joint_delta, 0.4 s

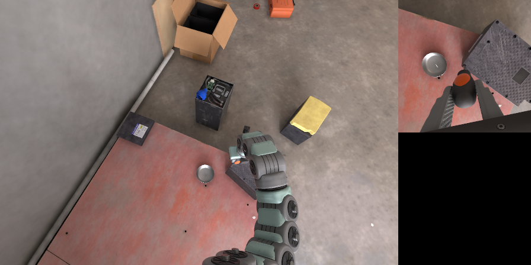R joints 28 1 26 27 54 -34 5, 388 -281 393, 0 0 -100, -34 -94 0, 34. Torso joints 95. Base. Head -26 69. Camera 271 -24 1288, 33 -16 -93, -43 -90 0

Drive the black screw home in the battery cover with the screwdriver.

R498499497498496502994491 B500500500
